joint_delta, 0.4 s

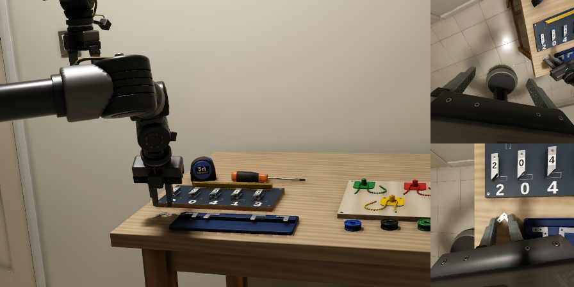R joints 94 27 -107 85 -50 2 -76, 643 -142 39, 26 34 -91, 71 -70 -6, 24. L joints 130 -3 -137 55 -77 60 138, 618 134 324, 0 0 -100, 0 -100 0, 110. Torso joints 659. Camera -91 -1304 476, 60 77 -22, 78 -63 -7

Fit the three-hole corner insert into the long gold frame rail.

R501429517556365310939500 L501501501501500499501500
